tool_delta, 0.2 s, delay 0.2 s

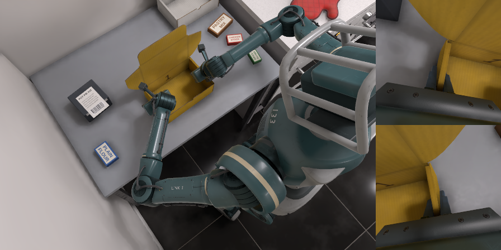R 47 1097 631, -29 88 38, 79 -1 62, 9. L -136 1097 491, -30 88 38, 78 1 62, 9. Base. Camera 1121, 1 94 34, 100 -1 0

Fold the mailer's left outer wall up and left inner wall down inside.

R500501500500499500523 L496498509501498499523 B500500500
